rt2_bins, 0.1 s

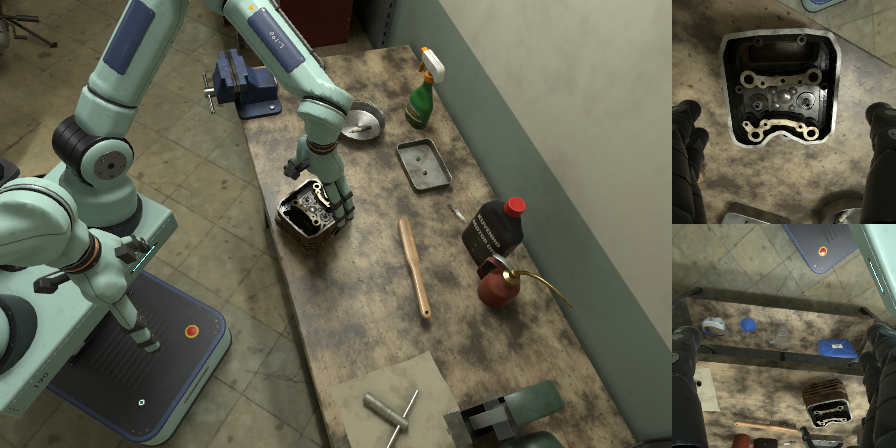R 349 23 242, 11 13 -99, -75 66 0, 152, tips 0 -92 177, 15 90 179, -15 90 179. L 475 429 123, 0 0 -100, -96 27 0, 152, tips 0 92 177, 15 -91 178, -15 -91 178. Camera 714 -98 988, -16 48 -86, 89 46 9

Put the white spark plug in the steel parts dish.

0 128 128 128 128 128 128 0 128 128 128 128 128 128 128 128 128 128 128 128 128 128 128 0 128 128 128 128 128 128 128 128 128
